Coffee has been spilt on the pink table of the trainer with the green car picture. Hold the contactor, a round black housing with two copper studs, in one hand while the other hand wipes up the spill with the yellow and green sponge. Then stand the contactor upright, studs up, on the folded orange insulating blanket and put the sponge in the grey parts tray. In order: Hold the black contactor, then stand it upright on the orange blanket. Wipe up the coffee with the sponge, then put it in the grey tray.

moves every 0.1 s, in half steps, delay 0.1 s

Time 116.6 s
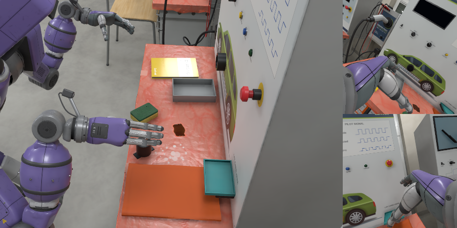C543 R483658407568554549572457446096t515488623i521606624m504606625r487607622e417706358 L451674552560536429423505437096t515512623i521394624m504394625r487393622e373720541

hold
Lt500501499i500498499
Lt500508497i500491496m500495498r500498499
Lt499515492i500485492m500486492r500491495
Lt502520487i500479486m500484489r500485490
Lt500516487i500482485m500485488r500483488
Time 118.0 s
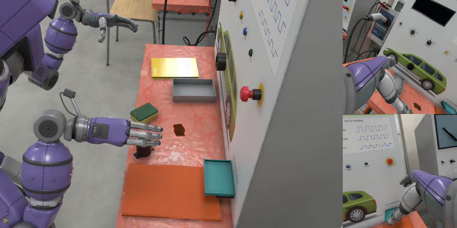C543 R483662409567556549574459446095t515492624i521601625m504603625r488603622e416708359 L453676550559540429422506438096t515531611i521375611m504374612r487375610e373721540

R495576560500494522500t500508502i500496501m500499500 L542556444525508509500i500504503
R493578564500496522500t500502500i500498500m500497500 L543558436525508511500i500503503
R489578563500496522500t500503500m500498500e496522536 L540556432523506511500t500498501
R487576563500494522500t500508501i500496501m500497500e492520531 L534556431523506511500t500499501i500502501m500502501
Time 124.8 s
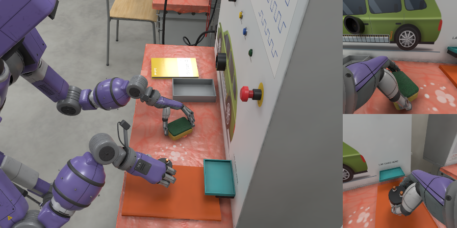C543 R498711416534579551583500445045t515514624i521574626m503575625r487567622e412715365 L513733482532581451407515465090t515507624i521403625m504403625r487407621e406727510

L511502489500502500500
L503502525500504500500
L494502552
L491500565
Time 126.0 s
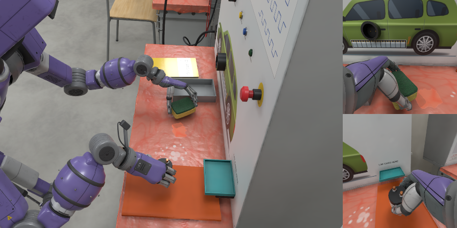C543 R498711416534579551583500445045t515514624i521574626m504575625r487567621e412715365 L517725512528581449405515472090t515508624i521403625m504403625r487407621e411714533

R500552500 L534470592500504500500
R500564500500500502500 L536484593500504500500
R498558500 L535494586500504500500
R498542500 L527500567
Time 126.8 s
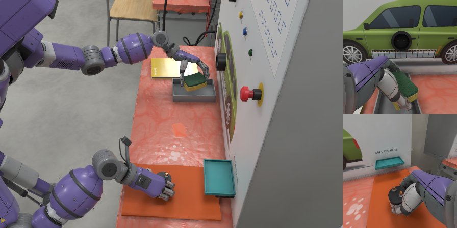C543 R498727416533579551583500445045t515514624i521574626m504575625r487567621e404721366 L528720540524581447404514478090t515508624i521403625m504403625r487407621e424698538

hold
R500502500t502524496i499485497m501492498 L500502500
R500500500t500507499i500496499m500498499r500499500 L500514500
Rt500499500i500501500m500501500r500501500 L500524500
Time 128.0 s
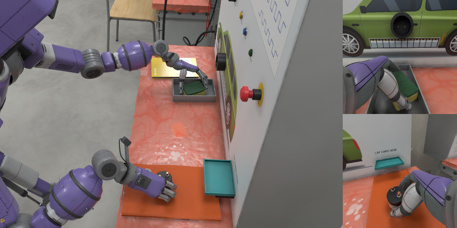C543 R498727416533579551583500445067t515505625i521587626m504587625r487582622e404720366 L528732540525582448404514477090t515508624i521403625m504403625r487407621e424700536

hold
Rt500501500
R498496498t500496500i500504500m500505500r500505500 L500500500i500501500m500499500
R495482491t500494500i500507500m500507500r500507500e504492486 Lt500500501i500498500m500497500r500497501
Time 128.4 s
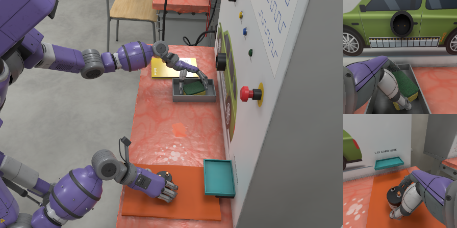C543 R497727416533579551583500445072t515503625i521590626m504590625r487591622e404720366 L528732540525582448404515477090t515508624i521403625m504403625r487407621e424700536

R490466485t500494500e504488478 L500498502t500504499i500493498m500492499r500489500
R485448476 Lt500506498i500491498m500491499r500489499
R481436472 L500492504t500505498i500493498m500493499r500490499
R479428470 L497474512i500496499r500493499
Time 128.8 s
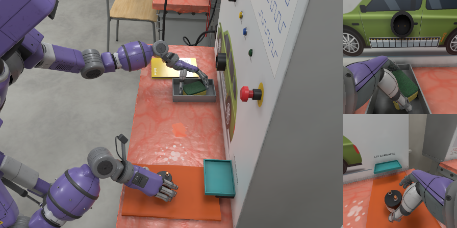C543 R495718412534579551583500444086t515496624i521597626m504597625r487597622e405717361 L528732541525582448404514477096t515512623i521394624m504394625r487396621e424700536

R481426472 L493450523i500499500r500496500
R481426472 L488428533
R483430474e521468476 L484414538
R486446480 L482410538
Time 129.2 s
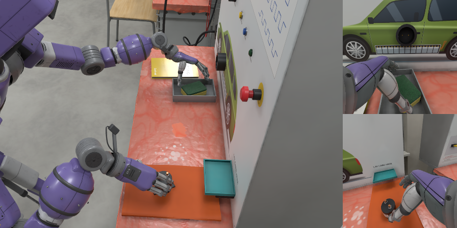C543 R491704406534579551583500444086t515496625i521597626m504597625r487597622e408713357 L527722545525582448404515477096t515515622i521391623m504392624r487391621e423697540

R492462485 L480414534
R495480491 L483426528
L488446519
L493472509
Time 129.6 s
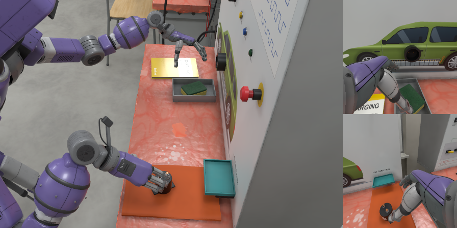C543 R488695403533579551583500445086t515496625i521597626m504597625r487597622e411708354 L522702553525582448404515477096t515515622i521392623m504392624r487391621e422689546

L498492502
hold
hold
hold
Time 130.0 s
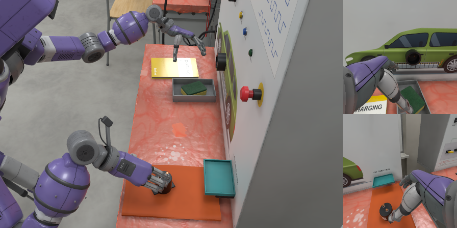C543 R489695403533579551583500445086t515496625i521597626m504597625r487597622e411709354 L522699554525582448404515477096t515515622i521392623m504392624r487391621e422689547

hold
hold
hold
hold
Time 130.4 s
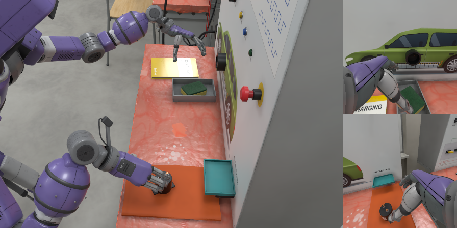C543 R489695403533579551583500445086t515496625i521597626m504597625r487597622e411709354 L522699554525582448404515477096t515515622i521392623m504392624r487391621e422688546

hold
hold
hold
hold
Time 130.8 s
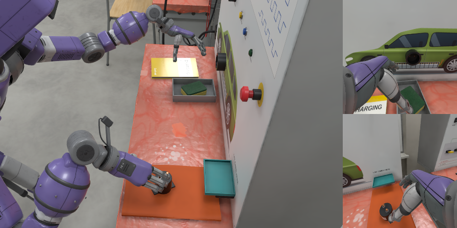C543 R489695403533579551583500445086t515496625i521597626m504597625r487597622e411709354 L522699554525582448404515477096t515515622i521392623m504392624r487391621e422689546

hold
hold
hold
hold
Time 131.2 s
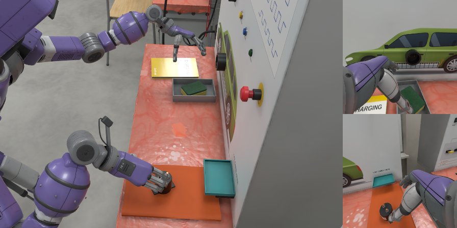C543 R489695403533579551583500445086t515496625i521597626m504597625r487597622e411709354 L522699554525582448404515477096t515515622i521392623m504392624r487391621e422689546

done
